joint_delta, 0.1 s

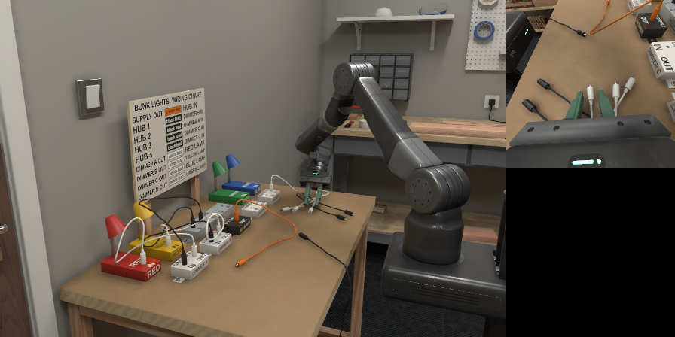R joints 40 60 67 32 91 34, 457 -252 30, -6 75 -66, 100 8 0, 27. Torso joints 425. Base. Camera 81 1183 567, 37 -89 -27, -92 -38 -1

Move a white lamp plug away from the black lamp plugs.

R496509508502484493500 B500500500
